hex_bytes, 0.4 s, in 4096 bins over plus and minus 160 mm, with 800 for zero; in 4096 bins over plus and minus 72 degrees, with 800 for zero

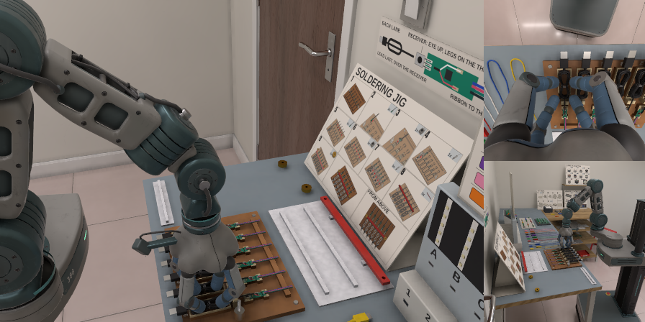R -69 603 524, 0 100 0, 50 0 87, 33, tips 0 -26 158, 26 0 157, 0 26 158, -27 0 158. Base. Camera 1459, -1 53 85, 100 2 0

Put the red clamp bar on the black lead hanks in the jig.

7CF891726800800800CCC80080C8008008008008007EA7FA800800800800800800
